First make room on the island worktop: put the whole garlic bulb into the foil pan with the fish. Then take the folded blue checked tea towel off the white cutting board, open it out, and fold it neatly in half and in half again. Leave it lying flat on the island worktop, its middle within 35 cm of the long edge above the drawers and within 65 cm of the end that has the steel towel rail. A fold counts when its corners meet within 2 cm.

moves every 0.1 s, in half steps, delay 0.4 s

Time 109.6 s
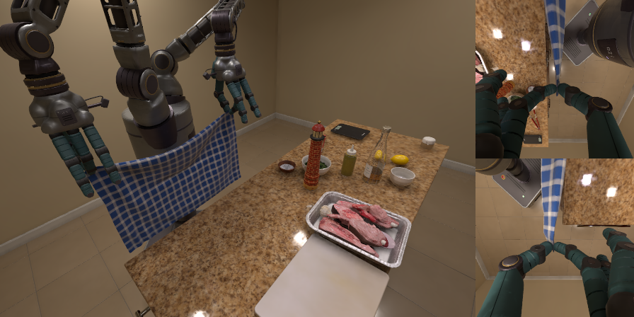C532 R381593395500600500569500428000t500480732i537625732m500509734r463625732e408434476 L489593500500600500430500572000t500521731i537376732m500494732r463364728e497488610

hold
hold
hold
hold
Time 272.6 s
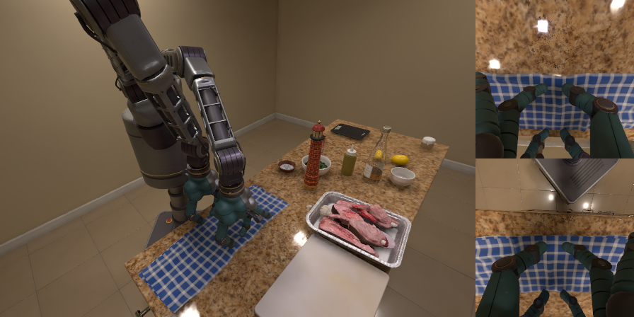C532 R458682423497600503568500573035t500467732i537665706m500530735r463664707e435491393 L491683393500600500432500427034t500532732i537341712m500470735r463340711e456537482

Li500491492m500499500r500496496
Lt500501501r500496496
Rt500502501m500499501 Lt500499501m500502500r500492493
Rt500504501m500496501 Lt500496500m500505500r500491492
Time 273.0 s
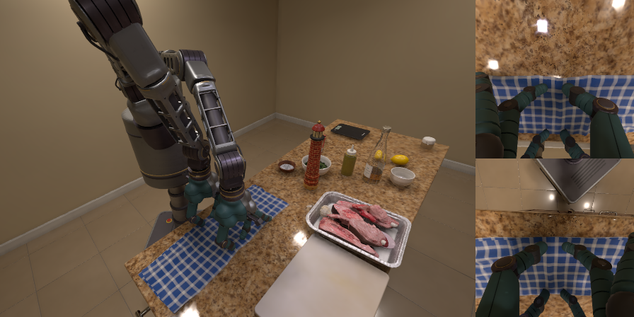C532 R458685423497600502568501573034t500468732i537664706m500530734r463664707e435494391 L491686393500600500431500427034t500532731i537345714m500470735r463343713e456539482

Lt500496500
Rt500498500m500495500 Lt500495500m500505500
Rm500495500 Lt500496500m500505500
Rm500495500 Lt500496500m500505500
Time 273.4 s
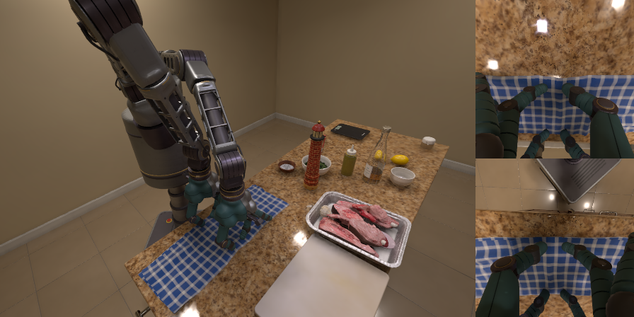C532 R458685423497600502568501573034t500467731i537664706m500529734r463664707e435494391 L491686393500600500431500427033t500532732i537340711m500470734r463345714e456539482

Lt500496500m500505500
Rm500497501 L497502503t500496500m500505500
Rm500497501 Lt500496500m500505500
Rm500497501 Lt500496501m500505500
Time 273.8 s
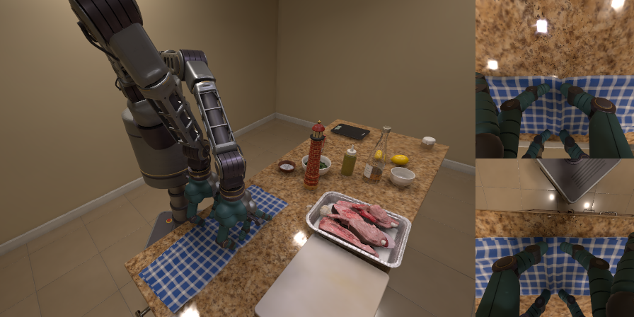C532 R458685423497600502568501573027t500469731i537664706m500524734r463664707e435494391 L491686393500600500431499427023t500527732i537339710m500476734r463341711e456539482

Rm500496501 Lt500496501m500505500
Rm500496501 Lt500496501m500506500
Rm500496501 Lt500495500m500506500
Rm500496501 Lt500495500m500506500
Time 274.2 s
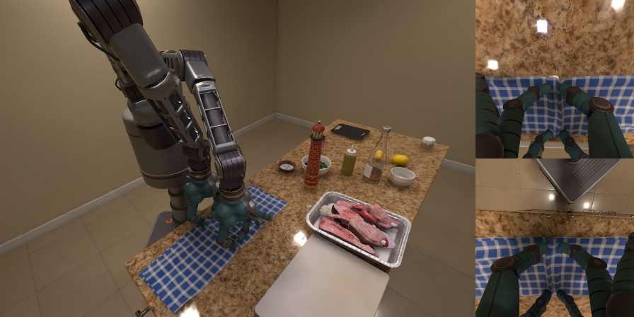C532 R459685423497600502568500573023t500468731i537664706m500519734r463664707e435494391 L491686393500600500432500427015t500524731i537339710m500481735r463341711e456539482

Rm500496501 Lt500494500m500507499
Rm500496501 Lt500495500m500507499
Rm500496500 Lt500495500m500507499
Rm500496500 Lt500493497i500498498m500511495r500497497
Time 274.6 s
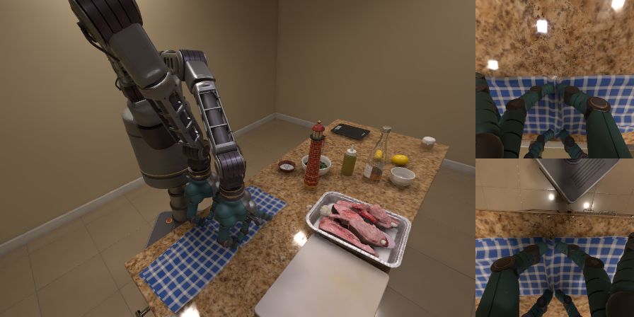C532 R459685423497600502568500573018t500468731i537664706m500514734r463664707e435494391 L491686393500600500432500427005t500519732i537339710m500485735r463341711e456539482

Rt500504499i500498502m500493497r500497503 Lt500486494i500503502m500521490r500502501
Rt500511497i500493506m500484492r500491508 Lt500481491i500508506m500530485r500507505
Rt500516495i500488510m500478488r500490508 Li500510508r500509507
Ri500489509r500489509 Li500507505r500506504
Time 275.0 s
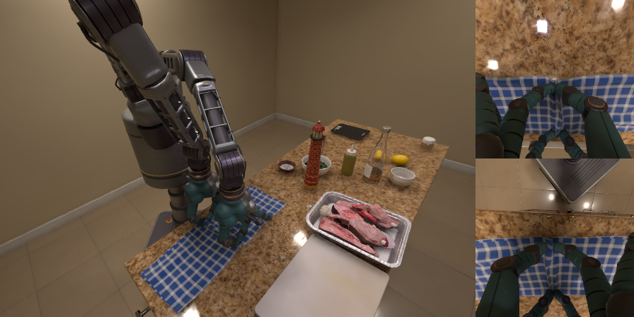C532 R459685423497600502568500573011t500468731i537664706m500508734r463664707e435494391 L491686393500600500432500427000t500515733i537339710m500489736r463341711e456539482

Ri500490508r500490508 Li500504502r500503502
Ri500490507r500490507 Li500503502r500501500
Ri500489507r500490507 Lr500498499
Ri500491506 Li500494496m500528486r500494496
